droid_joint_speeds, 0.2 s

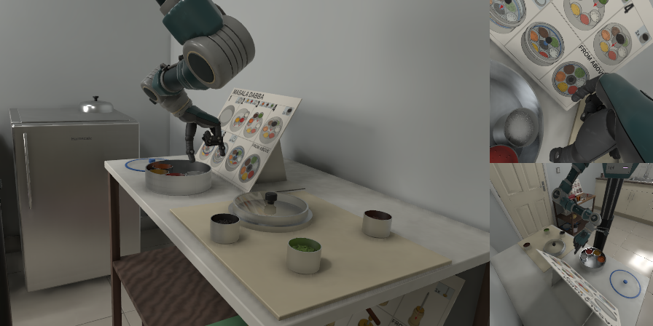R joints 34 29 -85 103 -6 -91 90, 436 -65 108, 7 -21 -98, 97 -22 11, 51, tips 15 2 125, 15 92 126, 6 43 74, -10 40 66, -21 39 59. Torso joints 914. Base. Camera -232 -837 340, 70 67 -24, 70 -71 6

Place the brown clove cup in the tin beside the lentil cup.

[-0.12, 0.49, 0.26, 0.09, 0.02, 0.22, 0.48, 0.47, 0.000, 0.000, 0.000, 0.000, 0.000, 0.000, 0.000, 0.000, 0.000, 0.000, 0.000, 0.000, 0.000, 0.000, 0.000, -0.002, 0.000, 0.000, 0.00]
